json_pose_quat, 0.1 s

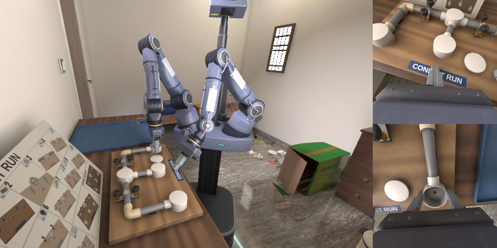R 308 -273 38, 0 1 -100, -82 -57 0, 59. L 442 -124 35, 50 -46 -73, -67 -74 1, 0. Base. Camera 1032 40 478, -91 -19 -36, -22 97 4
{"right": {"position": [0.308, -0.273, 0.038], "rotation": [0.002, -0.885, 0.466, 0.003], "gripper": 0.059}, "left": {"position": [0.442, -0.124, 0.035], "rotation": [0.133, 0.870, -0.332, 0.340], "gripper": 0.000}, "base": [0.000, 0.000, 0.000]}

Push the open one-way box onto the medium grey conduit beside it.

{"right": {"position": [0.309, -0.273, 0.038], "rotation": [0.001, -0.885, 0.466, 0.003], "gripper": 0.049}, "left": {"position": [0.439, -0.119, 0.016], "rotation": [0.122, 0.877, -0.335, 0.321]}}
